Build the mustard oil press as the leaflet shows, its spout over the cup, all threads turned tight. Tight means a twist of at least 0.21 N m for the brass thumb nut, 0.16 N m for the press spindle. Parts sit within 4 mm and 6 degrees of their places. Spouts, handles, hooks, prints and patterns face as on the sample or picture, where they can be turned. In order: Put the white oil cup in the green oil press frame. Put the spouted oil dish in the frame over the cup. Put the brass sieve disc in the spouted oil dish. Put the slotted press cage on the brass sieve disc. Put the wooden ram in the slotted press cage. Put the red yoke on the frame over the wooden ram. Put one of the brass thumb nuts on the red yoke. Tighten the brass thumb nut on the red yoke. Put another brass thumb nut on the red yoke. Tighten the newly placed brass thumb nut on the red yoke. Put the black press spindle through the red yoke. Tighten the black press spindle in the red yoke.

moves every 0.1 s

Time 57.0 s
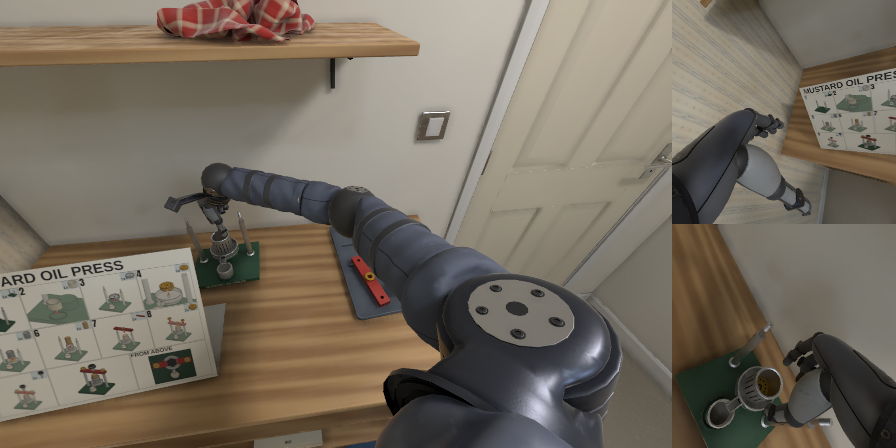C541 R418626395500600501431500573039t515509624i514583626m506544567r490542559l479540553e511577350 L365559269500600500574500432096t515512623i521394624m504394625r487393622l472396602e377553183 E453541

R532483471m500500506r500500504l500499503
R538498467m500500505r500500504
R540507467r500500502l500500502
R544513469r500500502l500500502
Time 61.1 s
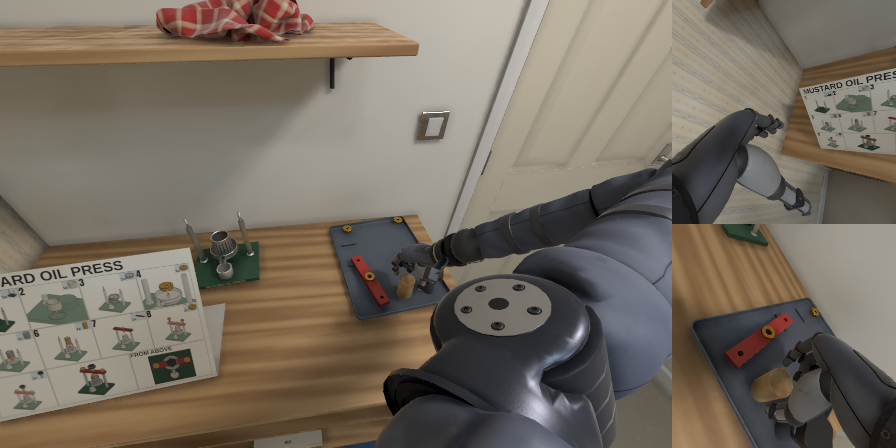C541 R548649367500600500432500573035t515513624i515581625m506543574r490540566l478539560e606541316 L365559269500600500574500432096t515512623i521394624m504394625r487393622l472396602e377553183 E453541

hold
Rt500505500i500495500
Rt500504500i500495500
Rt500504500i500495500
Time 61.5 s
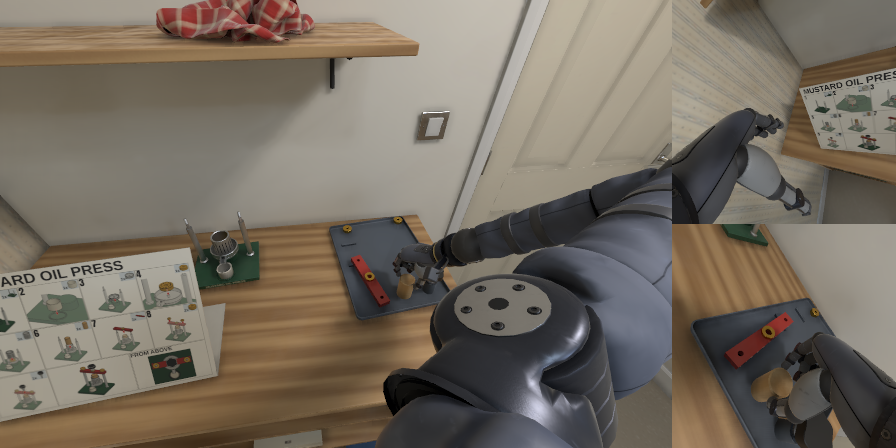C541 R548649367500600500432500573025t515519625i515574626m506543574r490540566l478539560e606541316 L365559269500600500574500432096t515512623i521394624m504394625r487393622l472396602e377553183 E453541

Rt500504500i500494500
Rt500504500i500494500
Rt500503499i500497499
Rt501507498i501493498m500500498r500500498l501500499
Rt501512498i501489498m500500497r500500497l501500497
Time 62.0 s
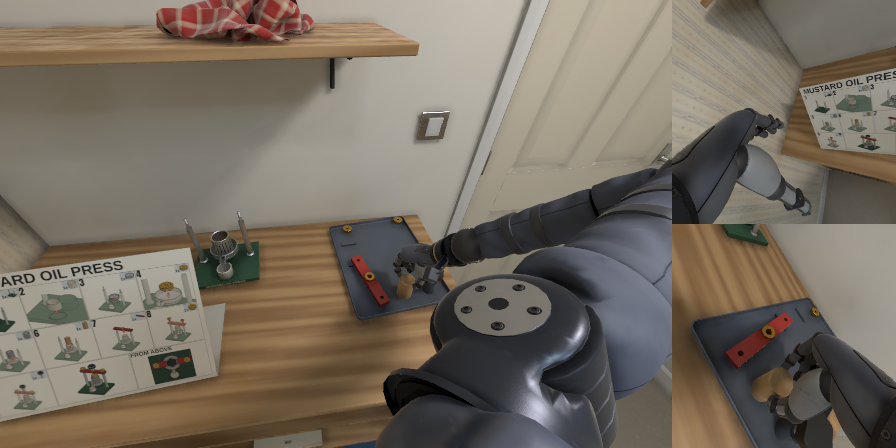C541 R548649367500600500432500573022t515520624i515572625m506543573r490540565l479539559e606541316 L365559269500600500574500432096t515512623i521394624m504394625r487393622l472396602e377553183 E453541

R499494500i501489498m500500497r500500497
R498482500t501512498m500500497r500500497l501500497
R489473500i502488498m500500497r500500497
R473469500m500500497r500500497l500500498
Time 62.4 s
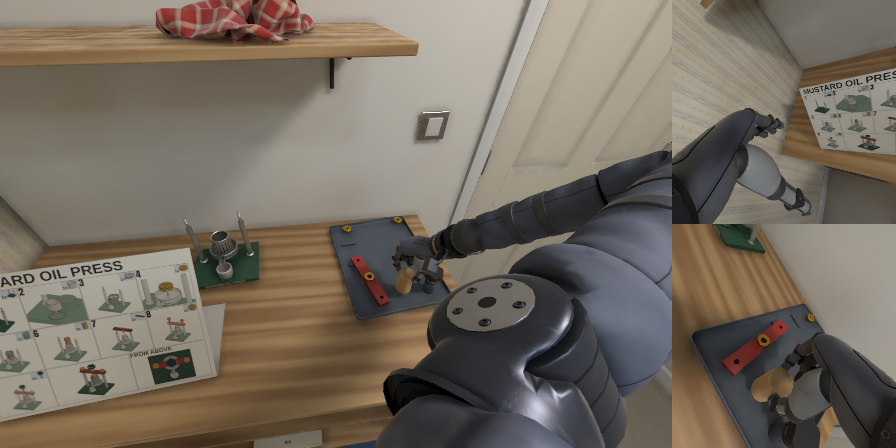C541 R545641367500600500432500573021t515521624i515571626m507543569r490540561l479540555e604535316 L365559269500600500574500432096t515512623i521394624m504394625r487393622l472396602e377553183 E453541

R458472501m500500497r500500497l500500498
R450479502
R446486503m500500497r500501497l500501498
R444490503
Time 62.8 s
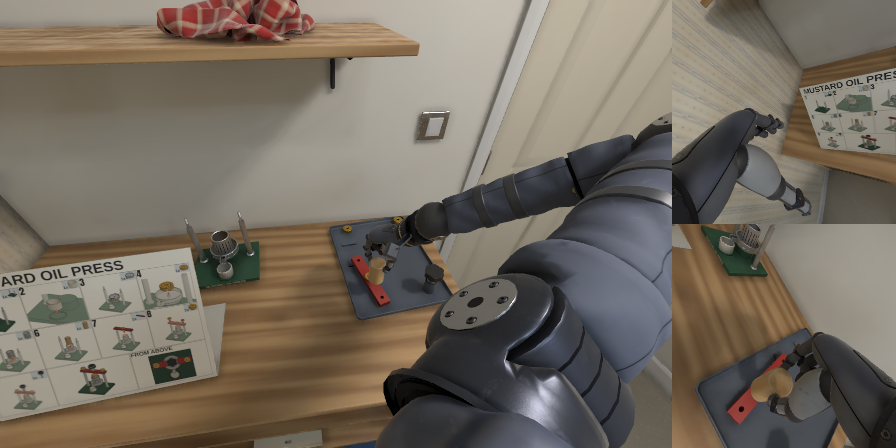C541 R527633367500600500432500573021t515521624i516571626m507543566r490540558l479540553e600534323 L365559269500600500574500432096t515512623i521394624m504394625r487393622l472396602e377553183 E453541

R444493503
R444494502m500501498r499501499l500501499
R444494502
R443494503
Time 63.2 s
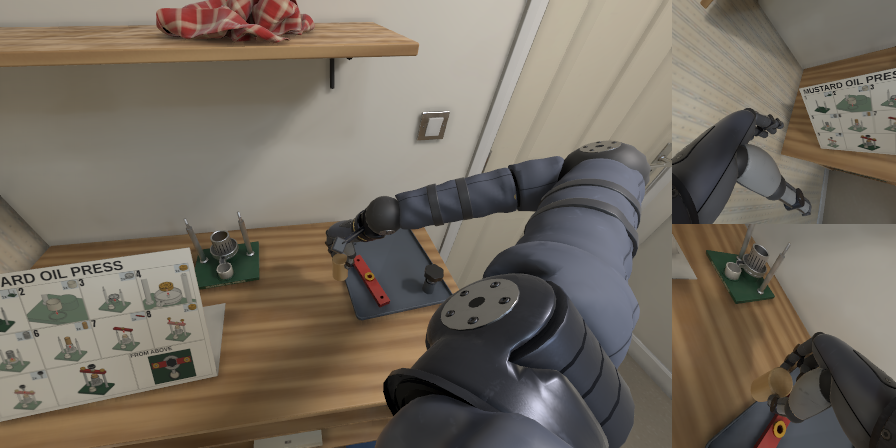C541 R503631368500600500432500573022t515521624i516571626m507544563r490541557l478541552e592550335 L365559269500600500574500432096t515512623i521394624m504394625r487393622l472396602e377553183 E453541

R443494503m500501499r500502499l500501499
R444495502
R444495502e456537523
R444494503
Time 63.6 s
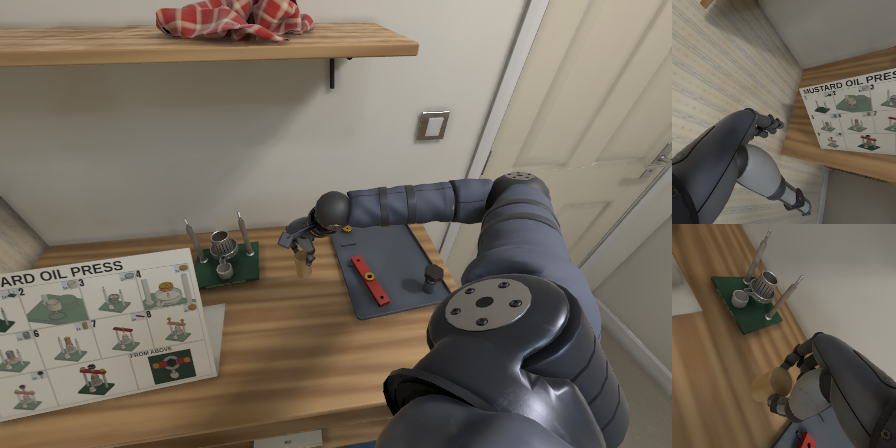C541 R476628369500600500432500573022t515521624i516571626m507545563r490543556l478542551e576568345 L365559269500600500574500432096t515512623i521394624m504394625r487393622l472396602e377553183 E453541

R444493505
R445494506
R445493509
R446492513
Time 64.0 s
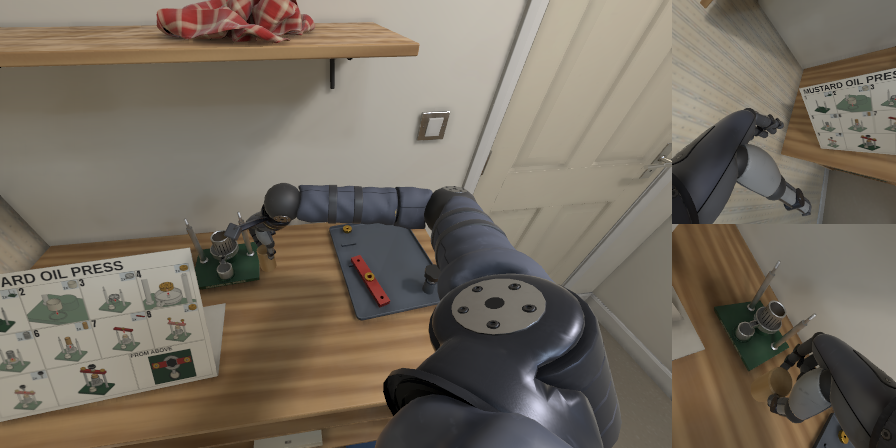C541 R453626373500600499432500573022t515521624i516571626m507545563r490543556l478542551e553579351 L365559269500600500574500432096t515512623i521394624m504394625r487393622l472396602e377553183 E453541

R448490517e446506506
R450489521e447500504
R453489527e449497501
R456488532e450494499
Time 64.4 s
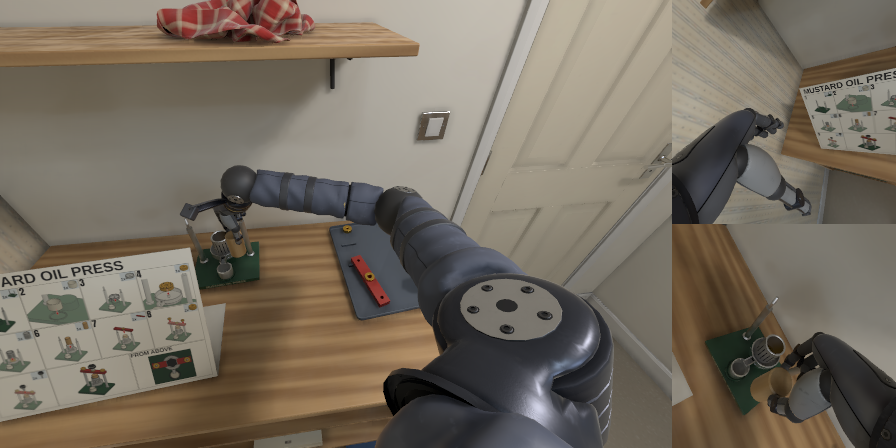C541 R434622381500600499432501573022t515521624i516571626m507545563r490543556l478542551e531580353 L365559269500600500574500432096t515512623i521394624m504394625r487393622l472396602e377553183 E453541

R460488535
R463490535
R470494529
R480499521
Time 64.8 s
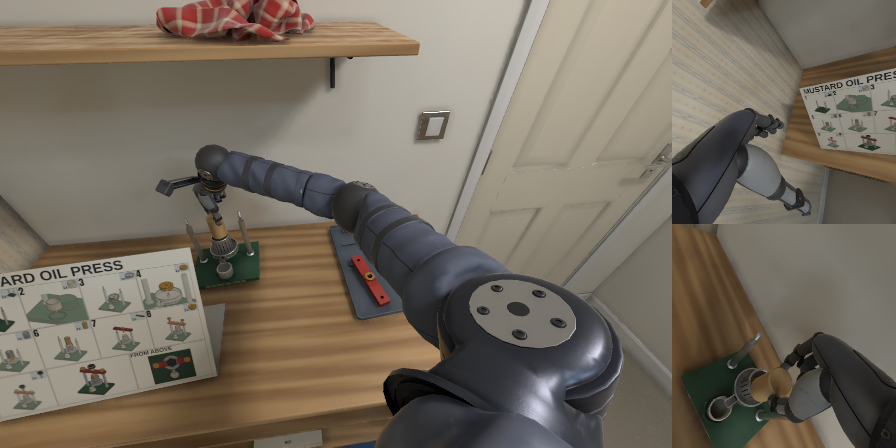C541 R418618394500600499432501573022t515521624i516571626m507545563r490543556l478542551e510576350 L365559269500600500574500432096t515512623i521394624m504394625r487393622l472396602e377553183 E453541

R490501513
R497501506
hold
hold
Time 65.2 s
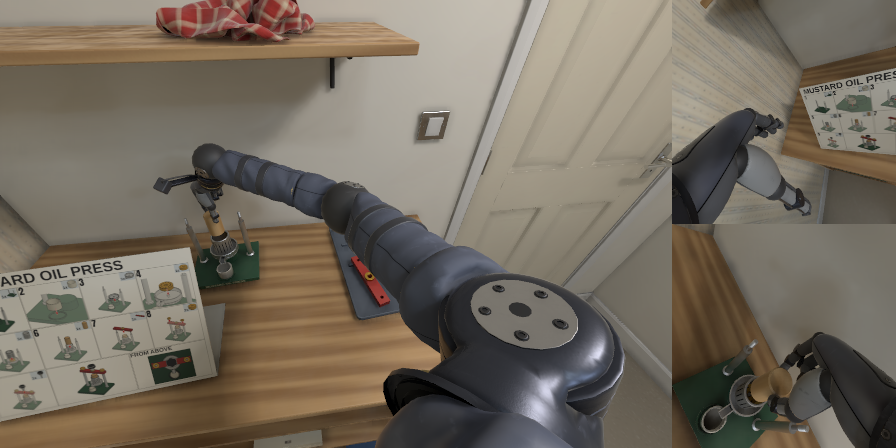C541 R415618397500600500432500573022t515521624i516571626m507545563r490543556l478542551e506575349 L365559269500600500574500432096t515512623i521394624m504394625r487393622l472396602e377553183 E453541

hold
hold
R501505500
R502511500
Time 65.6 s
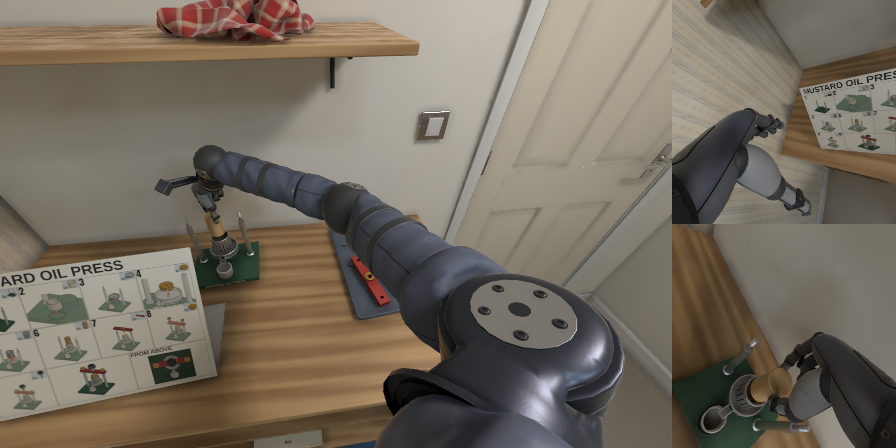C541 R415620397500600500432500573022t515521624i516571626m507545563r490543556l478542551e506575349 L365559269500600500574500432096t515512623i521394624m504394625r487393622l472396602e377553183 E453541

R502514500
R501514500
R500514500
R500514500
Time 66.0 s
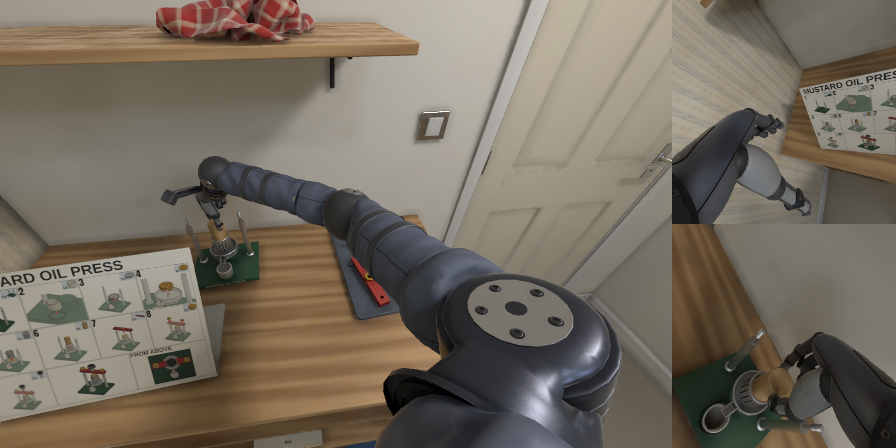C541 R415626398500600500432500573022t515521624i516571626m507545563r490543556l478542551e506578348 L365559269500600500574500432096t515512623i521394624m504394625r487393622l472396602e377553183 E453541

R500513500
R500513499
R500512499
R500511500
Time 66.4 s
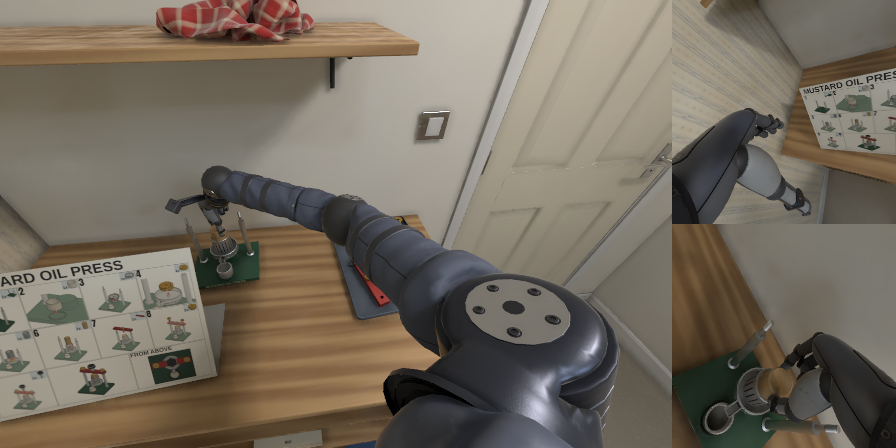C541 R415631397500600500432500573022t515521624i516571626m507545563r490543556l478542551e506581347 L365559269500600500574500432096t515512623i521394624m504394625r487393622l472396602e377553183 E453541

R500508500
R500505500
R500502500
hold
hold
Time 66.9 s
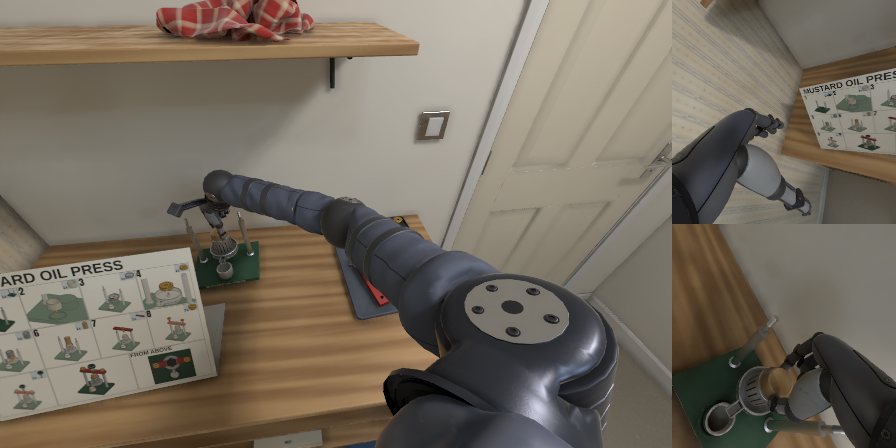C541 R415633398500600500432500573022t515521624i516571626m507545563r490543556l478542551e505582346 L365559269500600500574500432096t515512623i521394624m504394625r487393622l472396602e377553183 E453541

Rt501506499i500494499
Rt499500500i500499500
R500499500t500499500i500502500
R500496500t500498500i500503500
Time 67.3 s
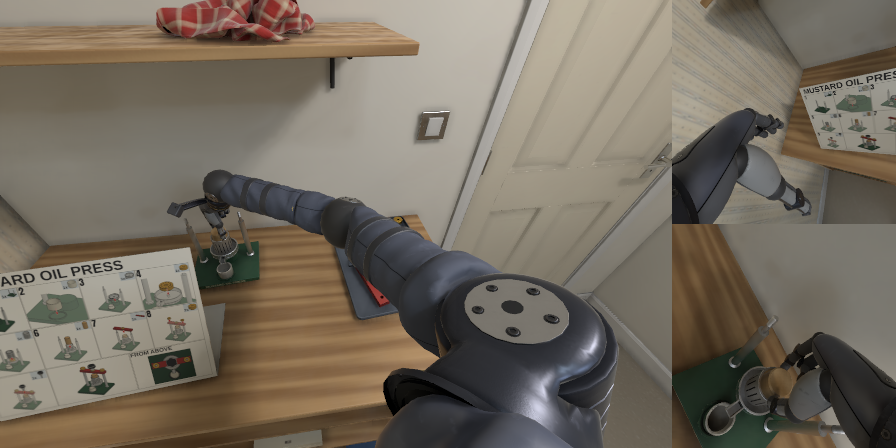C541 R415633398500600500432500573025t515519624i515573626m507545563r490543556l478542551e505582346 L365559269500600500574500432096t515512623i521394624m504394625r487393622l472396602e377553183 E453541

R501488500t500497500i500504500
R502479499500499500500t500495500i500505500m500499503r500499502l500499501e505489506
R509470496500496500500t500497500m500499506r500497503l501498505
R518466492500492500500r500498506l500499503
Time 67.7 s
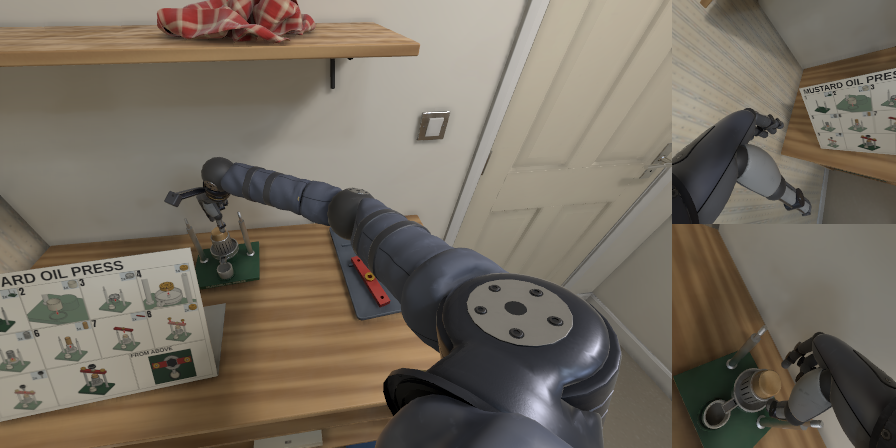C541 R418624396500600500429500571031t515515624i515578626m507544567r490541558l478541554e509578349 L365559269500600500574500432096t515512623i521394624m504394625r487393622l472396602e378553183 E453541

R531473486500488500500m500500506r500499504l501498505
R541484482500485500500m500500506l500500503
R548497479499483499500r500500502l500500502
R549505478499483499500r500500502l500500502
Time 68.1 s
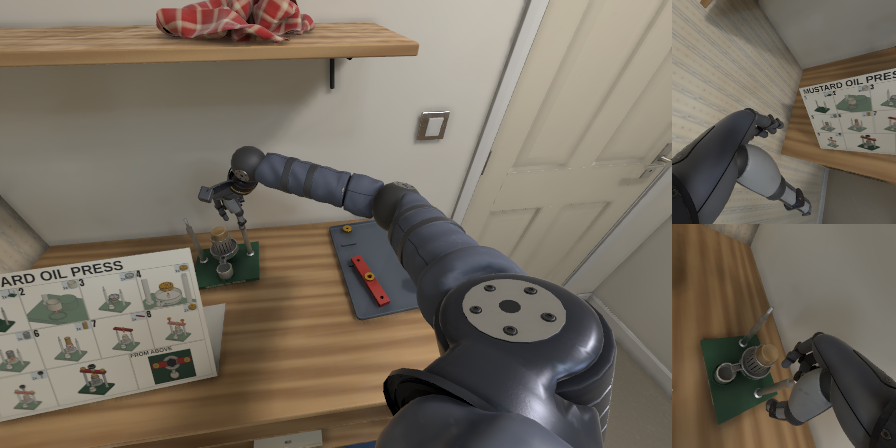C541 R435618389500600501416500554031t515515624i515579626m507544573r490540562l478540557e529578353 L365559269500600500574500432096t515512623i521394624m504394625r487393622l472396602e377553183 E453541

R548511478499483500500m500500501r500500502e557498500
R547514479499483500500r500500502
R548516481499483500500r500500502l501500501
R549516482499483500500r500500502
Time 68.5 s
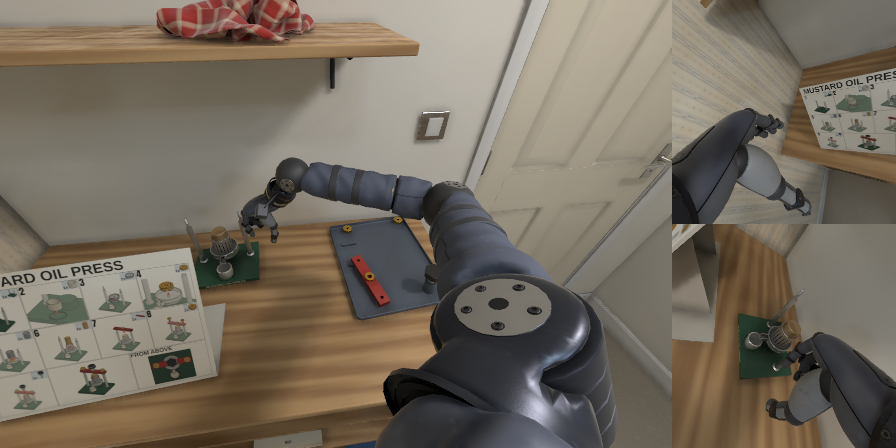C541 R452623381500600501406500534031t515515624i515579626m507544574r490540565l478540559e552577352 L365559269500600500574500432096t515512623i521394624m504394625r487393622l472396602e377553183 E453541

R550516485499483500500l501499501
R550516487499483500500
R550517489500484500500
R550517491500484500500
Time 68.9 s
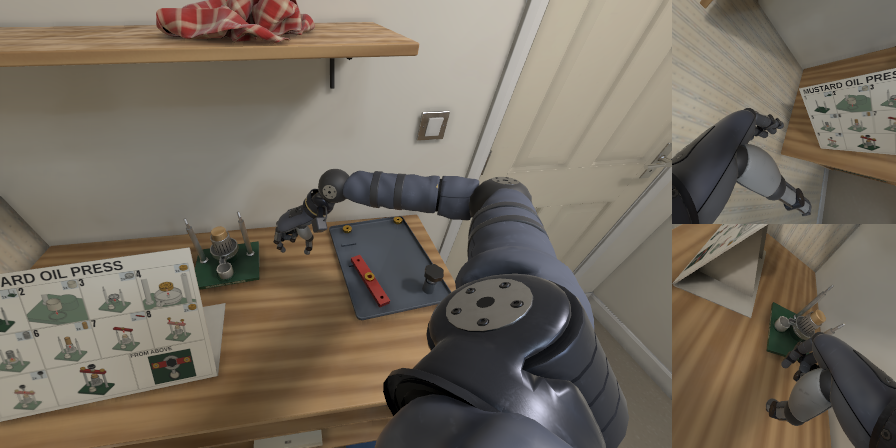C541 R476631375500600501400500508031t515515624i515579626m507544574r490540566l479539560e571572347 L365559269500600500574500432096t515512623i521394624m504394625r487393622l472396602e377553183 E453541

R550517494499483499500
R550517497499483499500
R550518500500483500500
R551518502500483500500
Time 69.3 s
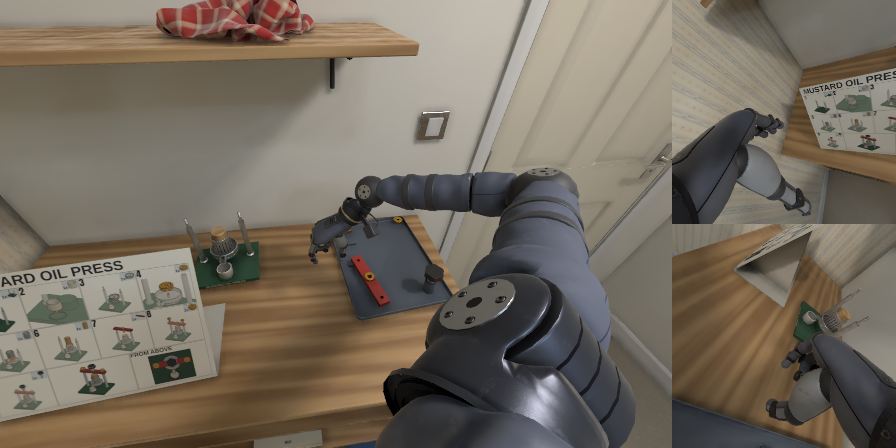C541 R498638374500600501401500484031t515515624i515579626m507544574r490540566l479539560e583564342 L365559269500600500574500432096t515512623i521394624m504394625r487393622l472396602e377553183 E453541

R551518504500483500500
R549518504500484500500
R546518503500486500500
R541517503500488500500
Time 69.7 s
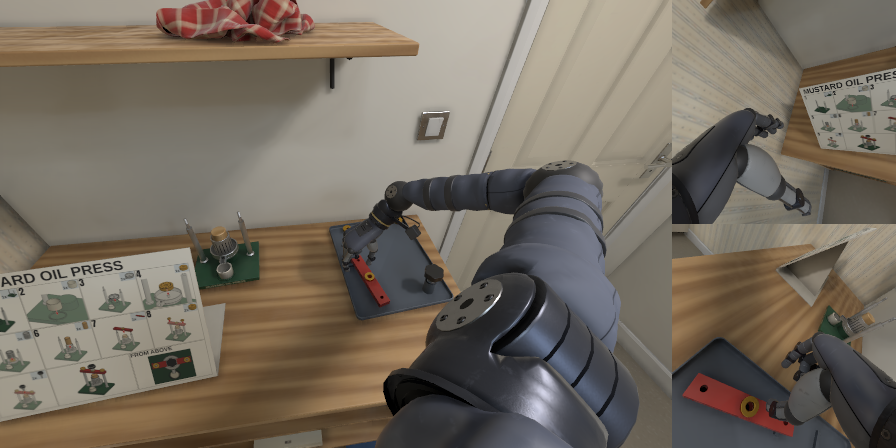C541 R518646376500600500407500463031t515515624i515579626m507544574r490540566l479539560e587560339 L365559269500600500574500432096t515512623i521394624m504394625r487393622l472396602e377553183 E453541

R530515503500493500500
R518512501500497499500
R508507500
hold
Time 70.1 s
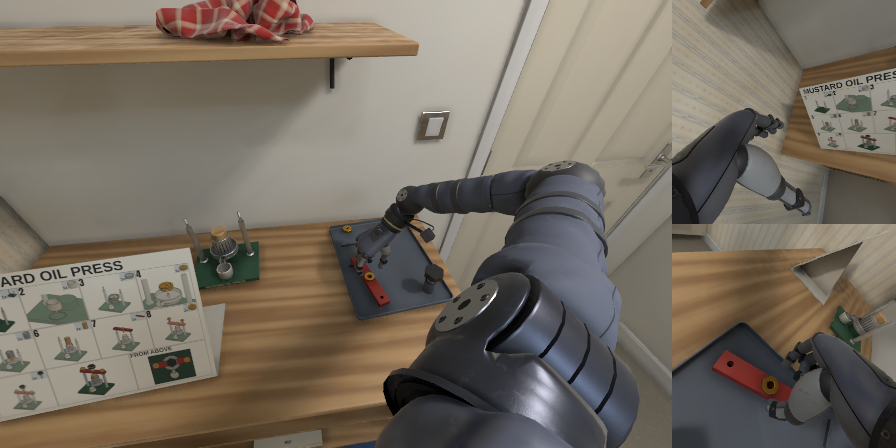C541 R525650376500600500409500459031t515515624i515579626m507544574r490540566l479539560e587560339 L365559269500600500574500432096t515512623i521394624m504394625r487393622l472396602e377553183 E453541

R499500500500500500500
hold
R500500500i500499500
R500505500501500500500t500505499i500494499r500500499l500500499
R500511499503500501500t500502500i500498500r500500501l500501500
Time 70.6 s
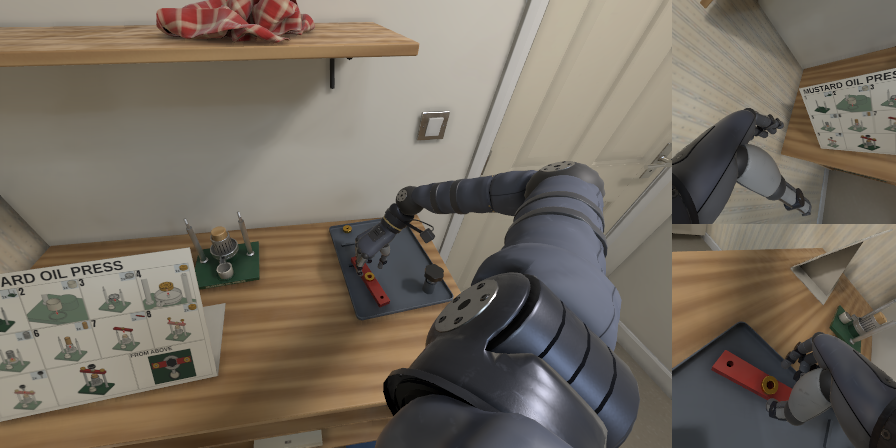C541 R525651376500600501409500459029t515516624i515577626m507544574r490540566l479539560e587560339 L365559269500600500574500432096t515512623i521394624m504394625r487393622l472396602e377553183 E453541

R500514499504500501500t500505500i500496500r500500499
R500515499504500501500t500499500i500501500r500500501l500500501
R499514499t500499500i500501500
R499511499
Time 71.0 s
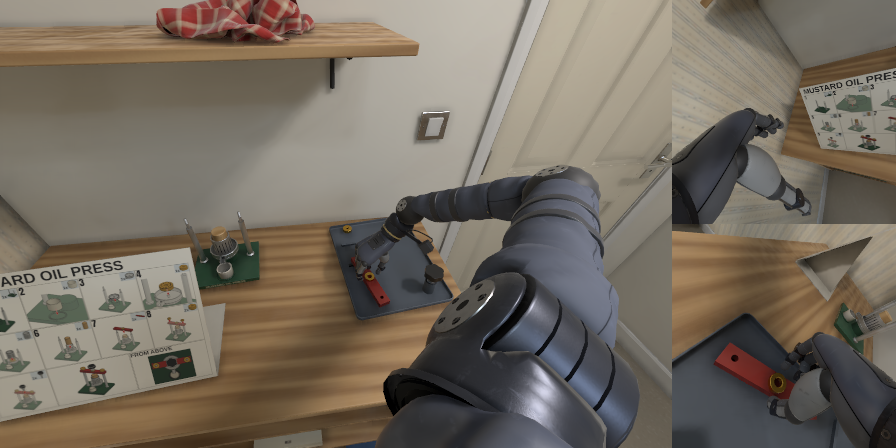C541 R524657376499600505409501459027t515518624i515575625m507544574r490540566l479539560e587562339 L365559269500600500574500432096t515512623i521394624m504394625r487393622l472396602e377553183 E453541

R500508500l500500499
R500506500
hold
hold
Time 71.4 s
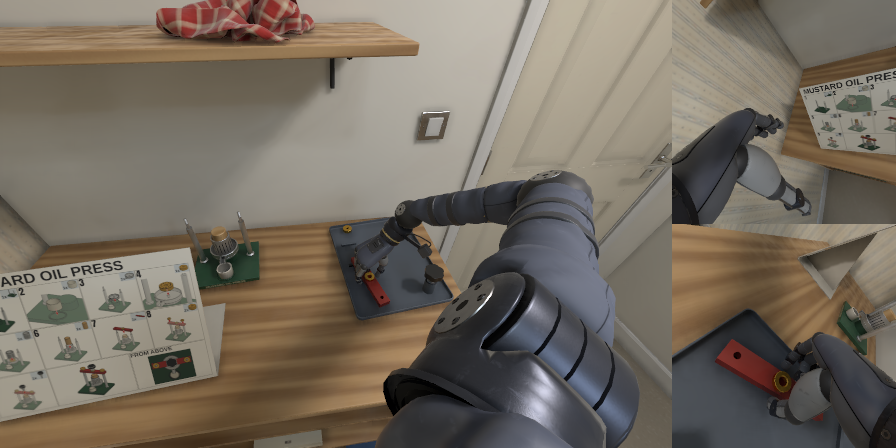C541 R524659376499600505409501458027t515518624i515576626m507544574r490540567l479539559e586564339 L365559269500600500574500432096t515512623i521394624m504394625r487393622l472396602e377553183 E453541

hold
Rt500505500i500494500
hold
Ri500494500
Rt500504500i500494500
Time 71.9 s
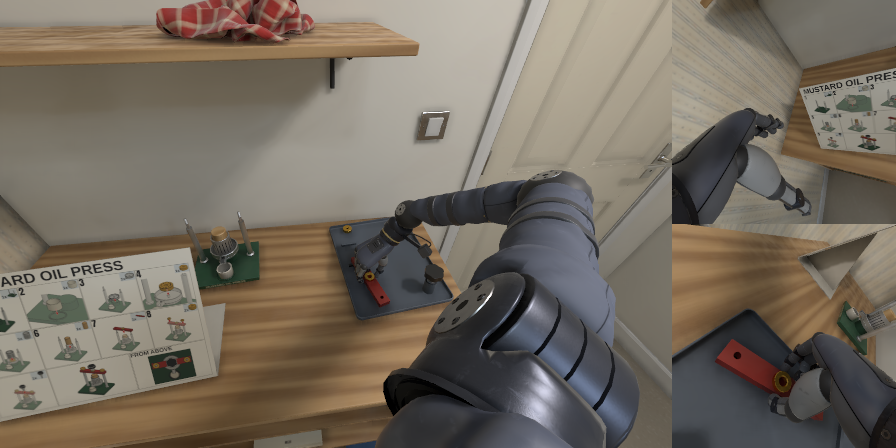C541 R524659376499600506409501458020t515522624i515570626m507544574r490540567l479539559e586564339 L365559269500600500574500432096t515512623i521394624m504394625r487393622l472396602e377553183 E453541

Ri500494500
Rt500504500i500494500
Rt501504499i501494498r500500499
Rt501514497i502486495m500500497r500500497l500500498
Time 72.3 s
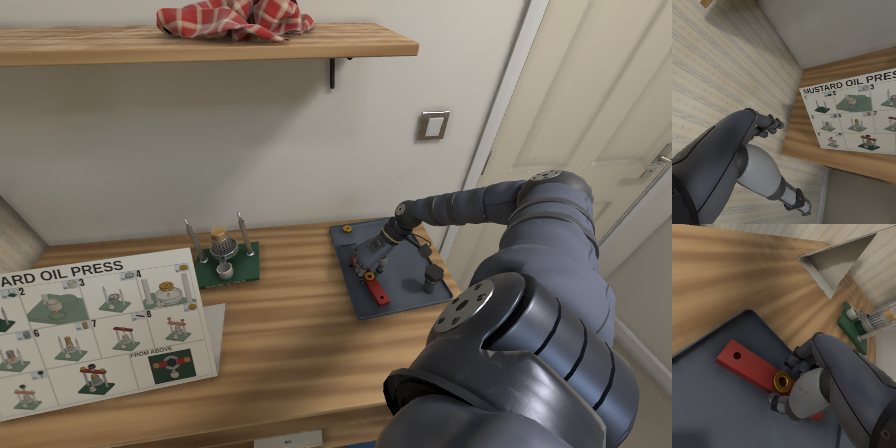C541 R524659376499600506409501458017t515523624i515567626m507544574r490540566l479539559e586564339 L365559269500600500574500432096t515512623i521394624m504394625r487393622l472396602e377553183 E453541

Rt502523494i503478492l501500497
Rt502524493i503477492m500500497r500500497
R499494500t502524493i504477492m500500497r500500497l501501497
R497484501500501501500i504476492m500500497r500500497
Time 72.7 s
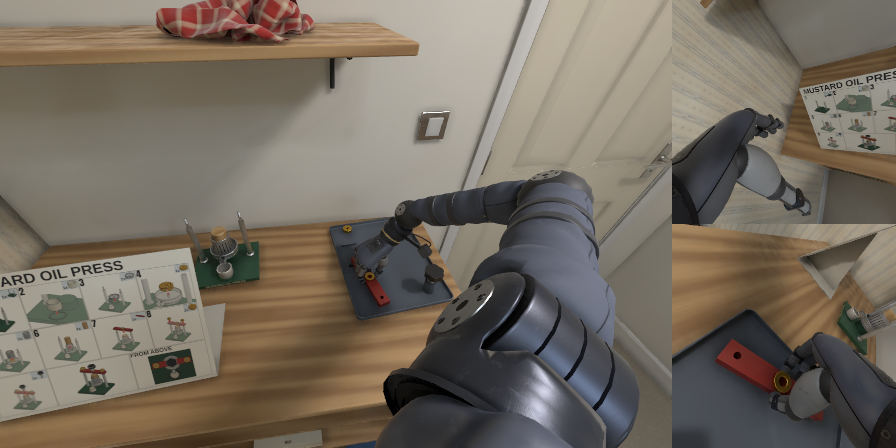C541 R524659376499600505409501458015t515524624i515565625m507544570r490540562l479540556e586564339 L365559269500600500574500432096t515512623i521394624m504394625r487393622l472396602e377553183 E453541

R486473503500506501500m500500497r500500497l500500498
R470468505500512500500m500500497r500500497l500500498
R457465507500518500500
R451467509500523500500t502525492m500500497r500501497l500501498
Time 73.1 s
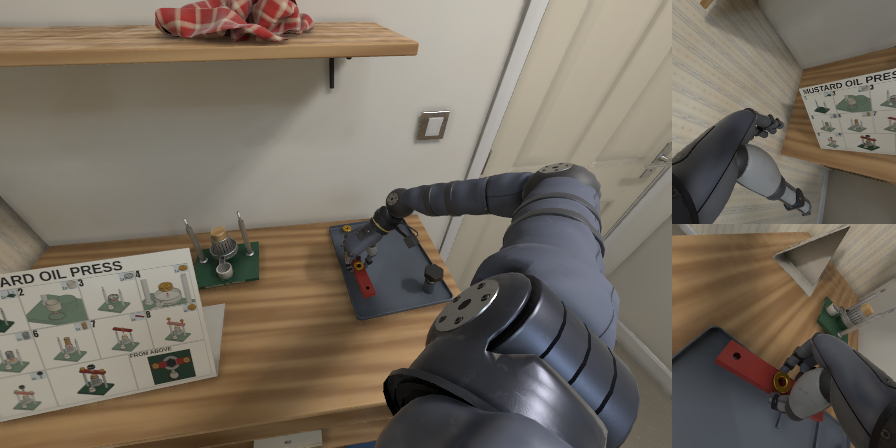C541 R516649378499600505405501470016t515524624i515565625m507544567r490540559l479540553e586561339 L365559269500600500574500432096t515512623i521394624m504394625r487393622l472396602e377553183 E453541

R450471510499525500500
R449474509499526500500m500500497
R449474510499526501500m500501498r499501499l500501499e482512511
R448474510499526501500
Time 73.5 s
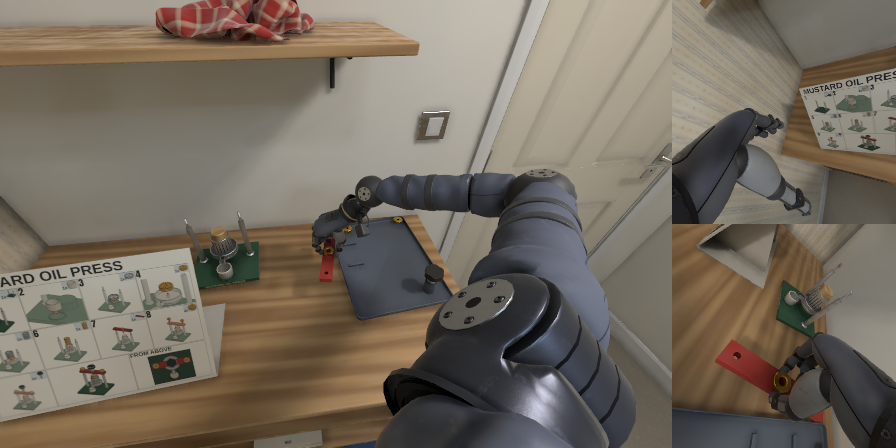C541 R492637382501600504400501510015t515525624i515565626m507544563r490541557l478541552e581565342 L365559269500600500574500432096t515512623i521394624m504394625r487393622l472396602e377553183 E453541

R448474510499526501500
R449474509500526500500r500502499
R449474510500526501500
R449474510500526501500
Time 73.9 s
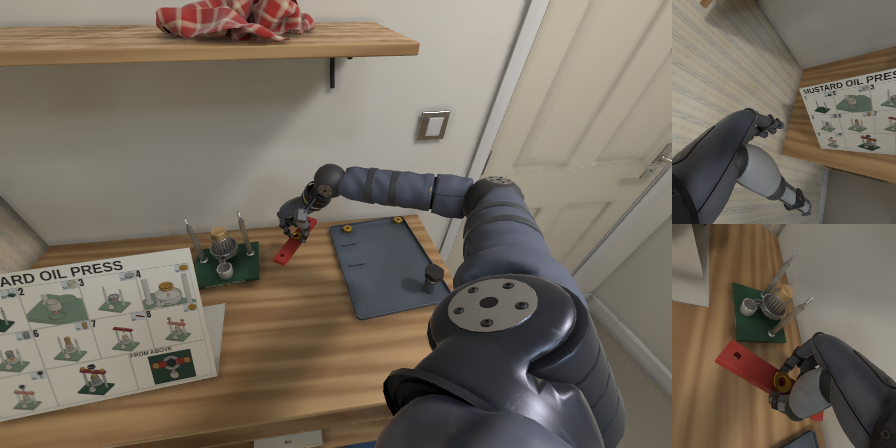C541 R473628386502600503409501541016t515525624i515565626m507545563r490542556l478542551e567573348 L365559269500600500574500432096t515512623i521394624m504394625r487393622l472396602e377553183 E453541

R449475510500526501500
R449474510500526500500
R449474509499526500500
R449475509500526501500
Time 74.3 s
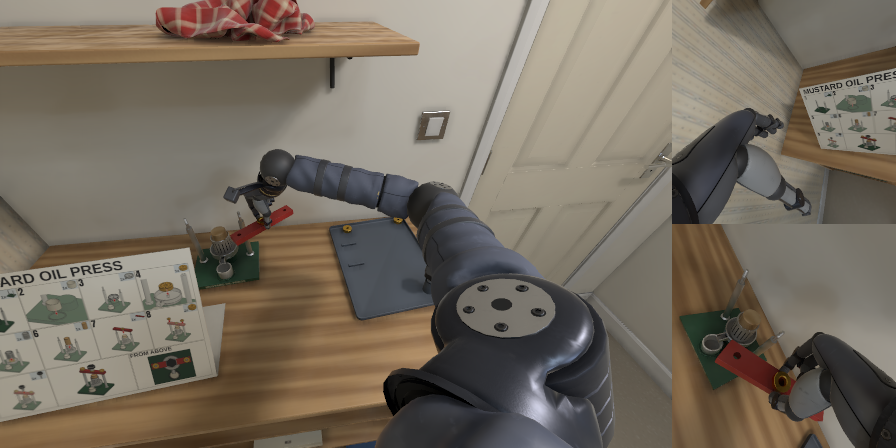C541 R449617391501600501434501575016t515525624i515566626m507545563r490543556l478542551e542578353 L365559269500600500574500432096t515512623i521394624m504394625r487393622l472396602e377553183 E453541

R449477509500526501500e432494500
R449478509500526501500e428489495
R450482509500524500500e428485489
R452489508500520500500e431484483
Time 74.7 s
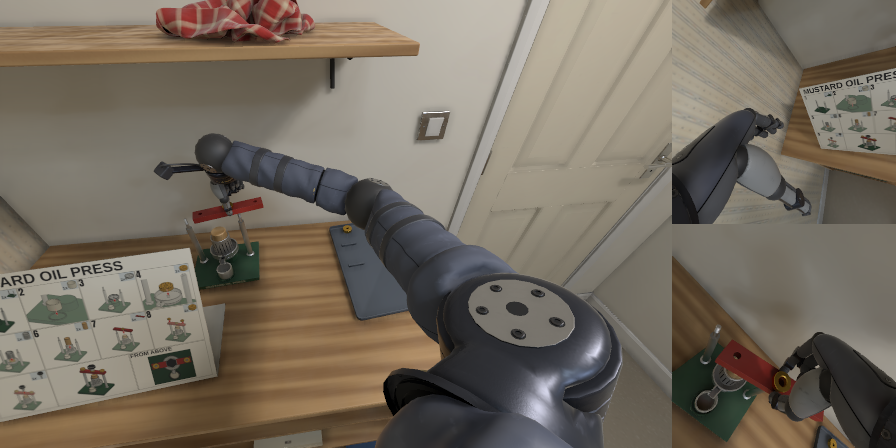C541 R427609395500600500465500594016t515525624i515566626m507545563r490543556l478542551e513574351 L365559269500600500574500432096t515512623i521394624m504394625r487393622l472396602e377553183 E453541

R462497506501514500500e445487482
R477506503501507500500e466495486
R491509502e485500493
Re496501498
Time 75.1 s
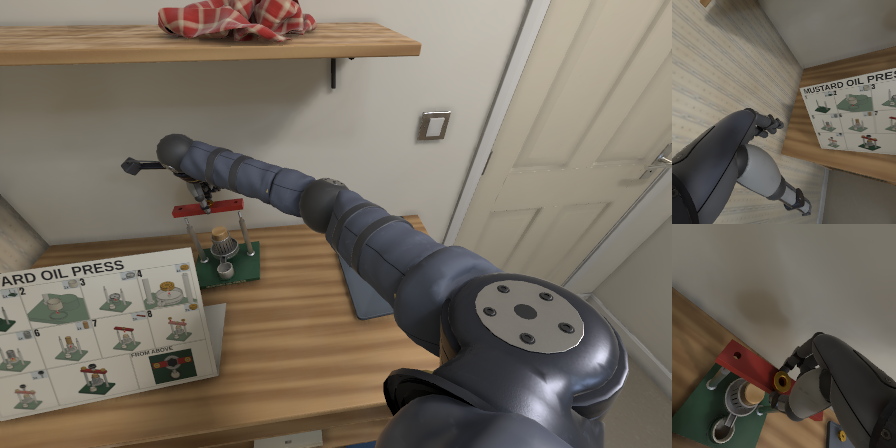C541 R416610397500600500478500598016t515525624i515566626m507545563r490543556l478542551e497571345 L365560269500600500574500432096t515512623i521394624m504394625r487393622l472396602e378553183 E453541

hold
R501498499500500500500
Rt501524493
hold
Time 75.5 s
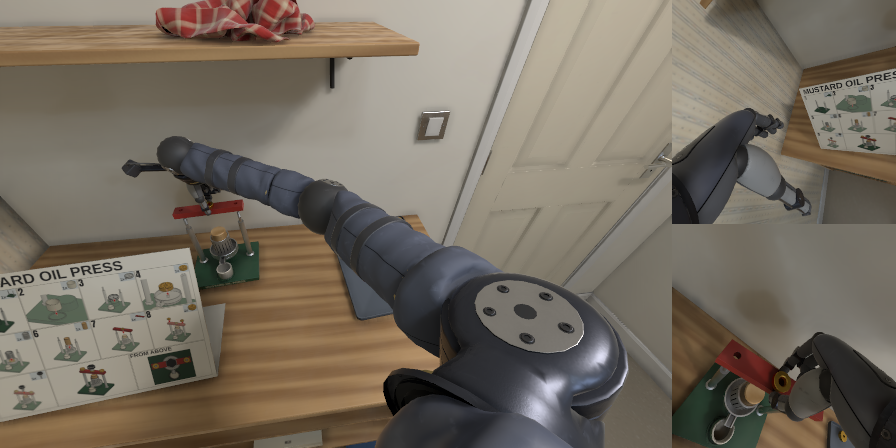C541 R415611398500600500478500598016t515525624i515566626m507545563r490543556l478542551e496572345 L365559269500600500574500432096t515512623i521394624m504394625r487393622l472396602e377553183 E453541

R501500499500500501500
R502505498501499502500
R502510498
R501511499
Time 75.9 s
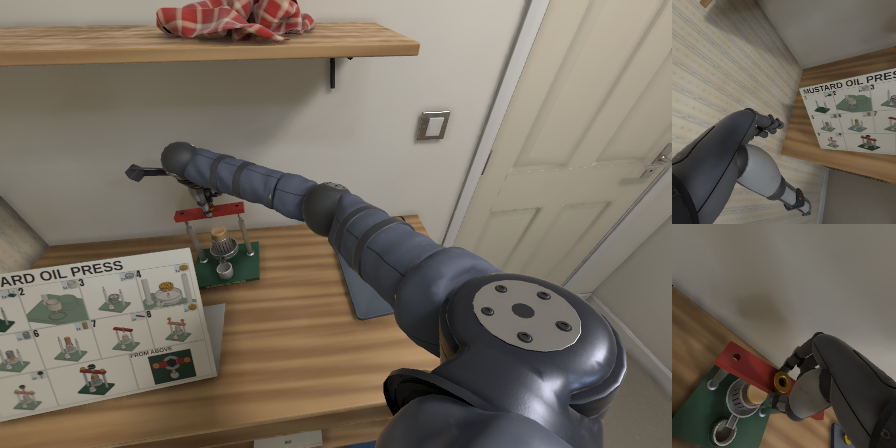C541 R415613397499600501477499597016t514525624i515565626m507545563r490543556l478542551e498574345 L365559269500600500574500432096t515512623i521394624m504394625r487393622l472396602e377553183 E453541

R500511499
R499511499
R500510499
R501509499
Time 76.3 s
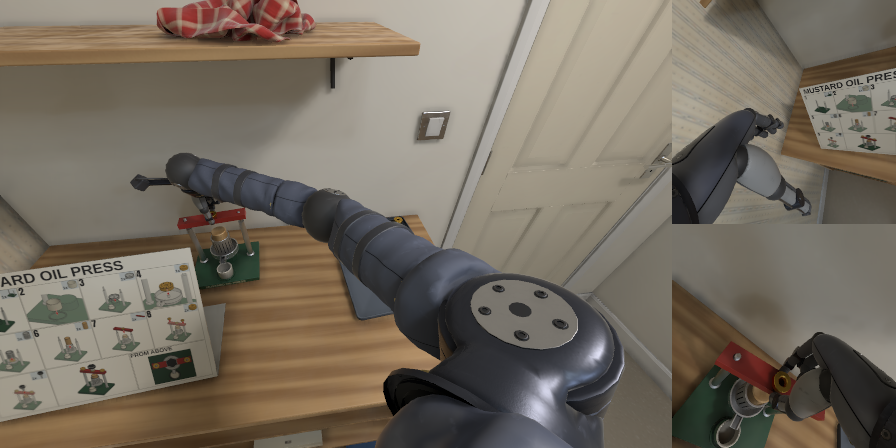C541 R415619397499600501477499597016t514525624i515565626m507545563r490543556l478542551e498576344 L365559269500600500574500432096t515512623i521394624m504394625r487393622l472396602e378553183 E453541

R501507499
R500504499
R500501499
hold
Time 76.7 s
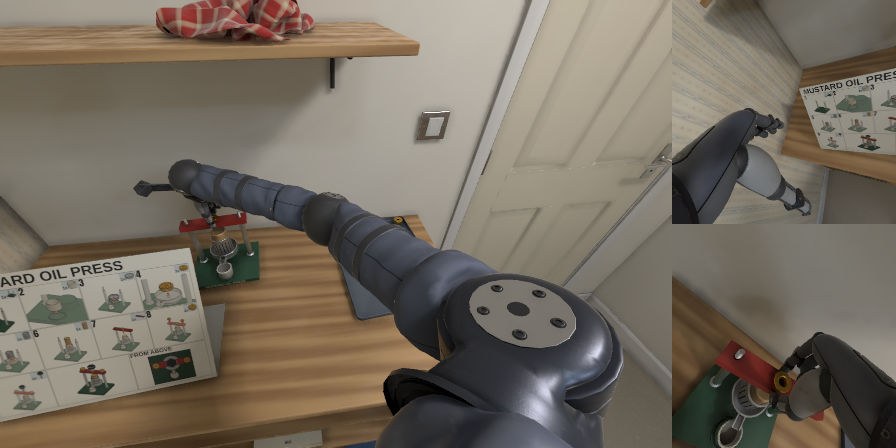C541 R415622397499600501477499597016t514525624i515565626m507545563r490543556l478542551e498578344 L365559269500600500574500432096t515512623i521394624m504394625r487393622l472396602e377553183 E453541

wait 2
R501500499t501518495i503482494
R501499499t500506499i501494499
Rt500499500i500501500
R501497500t500498500i500502500
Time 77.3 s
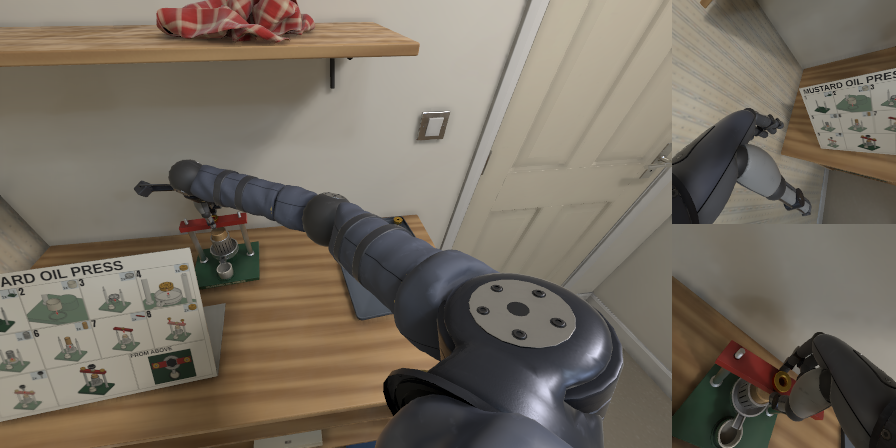C541 R415622397498600501477499597017t514524624i515567626m507545563r490543556l478542551e498578344 L365559269500600500574500432096t515512623i521394624m504394625r487393622l472396602e377553183 E453541

R500491500t500497500i500502500
R500486500500500499500t500496500i500503500
R500485499t500494500i500508500m500499505r500498504l501498502
R500487499499500499500t500496500i500506499m500499506r500499504l501497503
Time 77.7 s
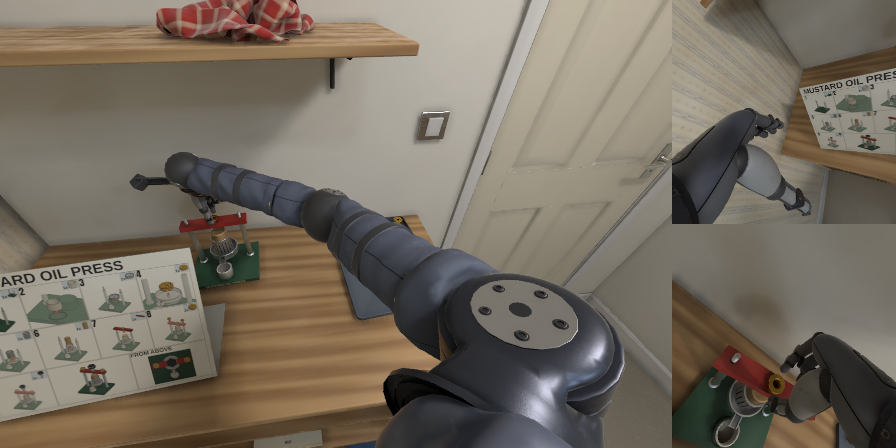C541 R415618397499600501477499597024t514519624i515572626m507545564r490542557l478541552e497576344 L365559269500600500574500432096t515512623i521394624m504394625r487393622l472396602e377553183 E453541

Rt501499500m499500506r500498507l500498505
R500497501m499500506
Rm500499505r500500503l500500502
Rm500499504r500500502l501500502
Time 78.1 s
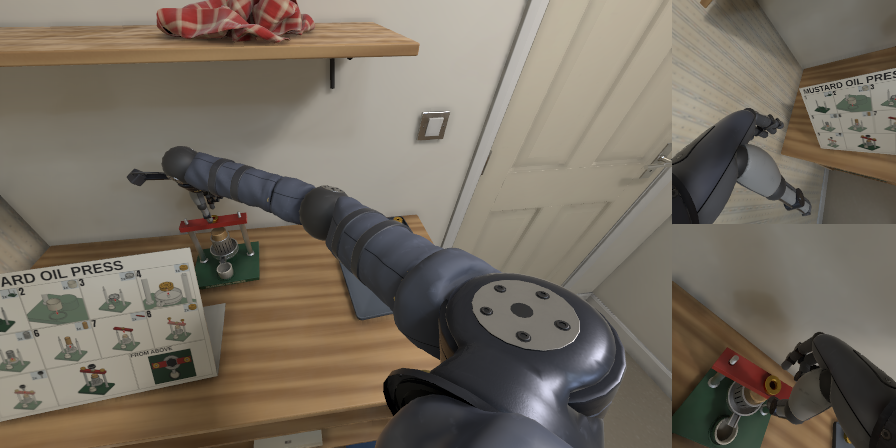C541 R415616397500600500477500597027t515518624i515575625m506544571r490540563l478539556e497574344 L365559269500600500574500432096t515512623i521394624m504394625r487393622l472396602e377553183 E453541

Rm500500501r500500502
Rt500497500i501504501m500501504
Rt500488502i502513502m499504521l500501501
Rt500477501i505522501m498525543
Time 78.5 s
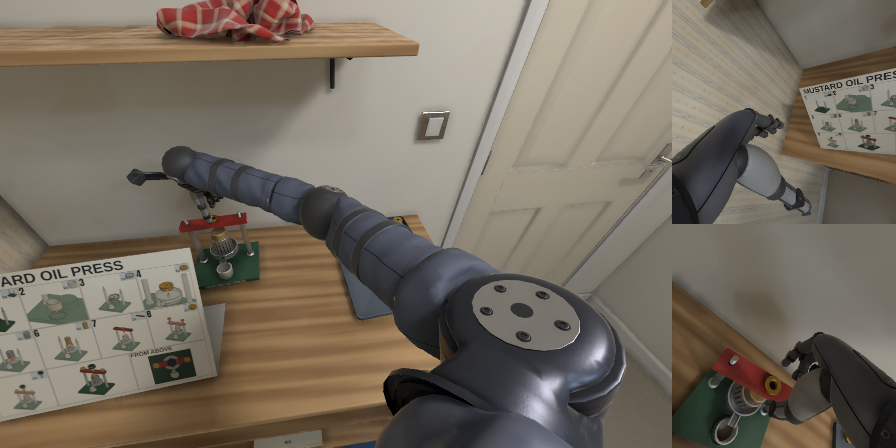C541 R415616397500600500477500597040t515510626i516585627m506544588r490541565l479539558e497574344 L365559269500600500574500432096t515512623i521394624m504394625r487393622l472396602e377553183 E453541

Rt500475498i506521499m500548544r500500501l500500501
Rt500482497i507516497m501556527
Rm502535508
Rm501518500l500500501
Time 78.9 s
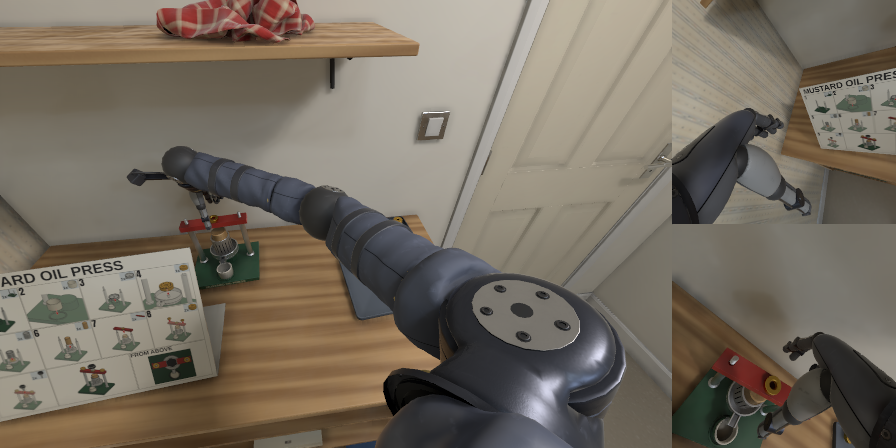C541 R415616397500600500477500597096t515488623i524605624m506601625r490541566l479539559e497574344 L365559269500600500574500432096t515512623i521394624m504394625r487393622l472396602e377553183 E453541

hold
R502501500t500504501i500493501m500495500
R512503503500501500500t500511501i500484501m500488500
R524505507501504500500t500515501m500488500e522504510
